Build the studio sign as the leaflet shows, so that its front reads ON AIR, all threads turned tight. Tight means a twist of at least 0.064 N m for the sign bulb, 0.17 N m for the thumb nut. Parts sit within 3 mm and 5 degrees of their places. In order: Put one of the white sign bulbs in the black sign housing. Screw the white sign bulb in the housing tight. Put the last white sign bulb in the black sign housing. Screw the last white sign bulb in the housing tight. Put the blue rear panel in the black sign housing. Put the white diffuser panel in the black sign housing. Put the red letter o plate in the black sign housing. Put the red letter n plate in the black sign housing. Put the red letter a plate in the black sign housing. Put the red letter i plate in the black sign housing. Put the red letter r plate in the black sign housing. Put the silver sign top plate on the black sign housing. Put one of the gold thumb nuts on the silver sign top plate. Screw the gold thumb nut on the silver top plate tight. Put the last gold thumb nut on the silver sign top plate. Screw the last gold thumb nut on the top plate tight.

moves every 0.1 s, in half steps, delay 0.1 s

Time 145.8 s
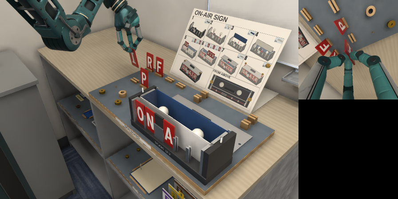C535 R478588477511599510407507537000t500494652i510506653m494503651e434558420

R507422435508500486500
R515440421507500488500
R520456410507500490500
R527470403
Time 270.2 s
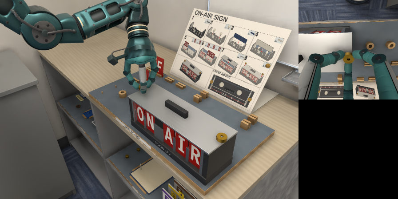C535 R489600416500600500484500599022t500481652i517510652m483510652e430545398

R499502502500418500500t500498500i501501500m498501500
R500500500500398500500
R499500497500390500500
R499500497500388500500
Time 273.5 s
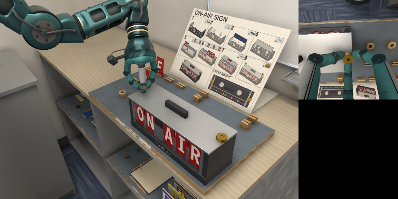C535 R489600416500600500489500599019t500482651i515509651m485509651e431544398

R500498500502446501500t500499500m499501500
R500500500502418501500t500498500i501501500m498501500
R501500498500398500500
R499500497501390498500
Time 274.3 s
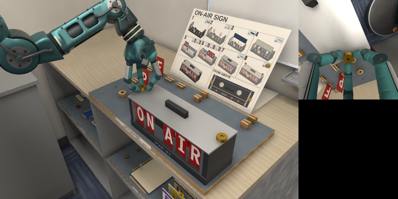C535 R489600416499600500401499514024t500479651i518510651m482510652e415556386

R501500498500432500500
R501500498500462500500t500499500i501501500m499501500
R500500500t500498500
hold
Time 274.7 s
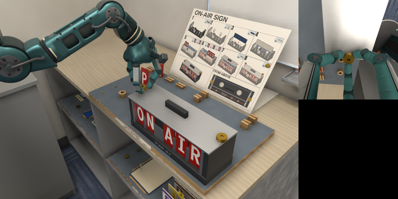C535 R489600416500600499404500473025t500480651i518510651m481511652e414557383

Rt500498501i501501501
Rt500500501i499500501m501499501
Rt500502501i497498501m503498501
R500500500500502500500t500504500
R500500500500504500500t500501500i498499499m502499499
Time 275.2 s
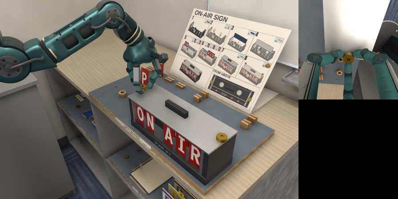C535 R489600416500600500404500473024t500480652i517510653m482510653e414557383

R500500500500510500500t500504498i493496496m507496496
R500500500500530500500t500506497i490494495m510494495
R502500501500554500500
R502500501500580500500t500507497i491495495m511494494
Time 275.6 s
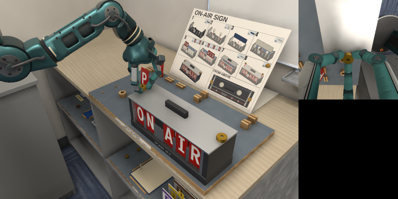C535 R489600416500600500401500489020t500482651i515509651m484509652e414557384

R502500501500600500500t500508497i489494495m511493494
R502500501500610500500t500509496i488493494m513492493
R502498501500612500500t500510496i487492493m514492492
R502498501498612499500m515491492
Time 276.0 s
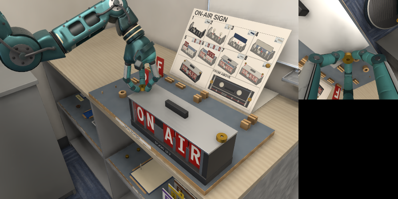C535 R489600416500600501426499567019t500482651i515509651m484509651e421552392

R502500501497608501500t500510495
R503498499499590502500m514492492
R501498498500568500500
R501498498500538500500
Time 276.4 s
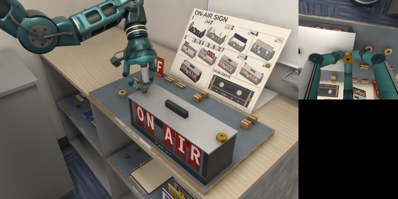C535 R489600416500600500484500599019t500482651i515509651m485509651e430545398

hold
hold
Rt500507497i489494495m511494495
R501498498502492501500t500502499i496498498m504498498
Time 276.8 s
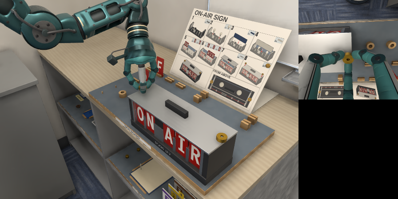C535 R489600416500600499489501599019t500482651i515509651m485509651e431544398

R501498498502470501500t500499500i501500500m499500500
R500500500502446501500t500499500
R500500500502418501500t500498500i501501500m498501500
R500500500500396500500t500498500
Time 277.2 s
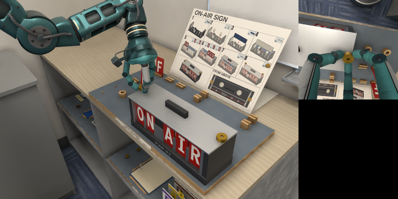C535 R489600416499600500462500592022t500480652i517510652m484509652e428546397

R500502500501388498500
R498502499501388498500
R499500497500388500500t500501500
R501500498500390500500i500500499
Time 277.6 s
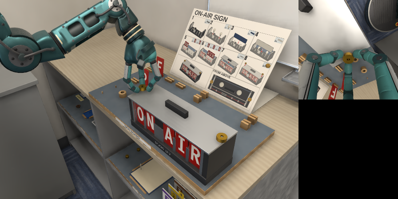C535 R489600416499600500403499524025t500479651i518510652m482510652e417555387

R501500498503408499500t500500499i501501500m499501500
R501500498501432498500t500498500i502501500m498501500
R501500498500462500500t500498501
R500500500t500498501
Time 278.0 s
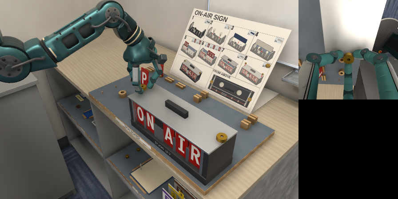C535 R489600416500600500403500474027t500478651i519511652m481511652e414557383

Ri501501501
Rm499501500
Rt500502500i499499500m501499500
R498500499500502500500t500504501i495497500m503498501
hold
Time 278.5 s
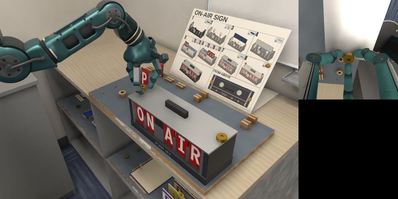C535 R489600416500600500404500473027t500479652i519511652m481511652e414557383

R500500500500504500500t500503500m504498500
R500500500500510500500t500503499i496497498m504497498
R500500500500530500500t500504498i495497497m505497497
R500500500500554500500t500502499i496498498m504498498
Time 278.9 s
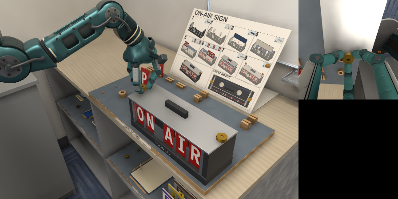C535 R489600416499600500401499483021t500481652i516509652m483510652e414557384

R502500501500580500500t500503498
R502500501500600500500t500504498i496498498m505497498
R502500501498610499500t500505498i495497497m506496497
R502500501498612499500t500506497i492495496m508495496
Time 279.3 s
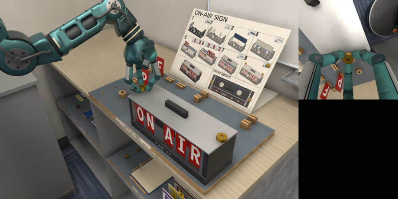C535 R489600416499600500414499550020t500482652i516509652m483510652e419554390

R502500501500612500500t500508497i490494495m510494495
R502500501500608500500
R502498501499590502500t500509496i489494494m511493494
R503498499499568502500m510494494
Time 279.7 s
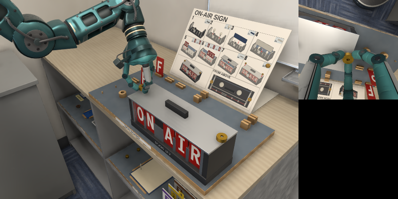C535 R489600416500600500473500596019t500482652i515509652m484509652e429546397

R503498499500538500500t500508496i490494495m510494495
hold
hold
R500498500500496500500t500506497i492495496m507495496
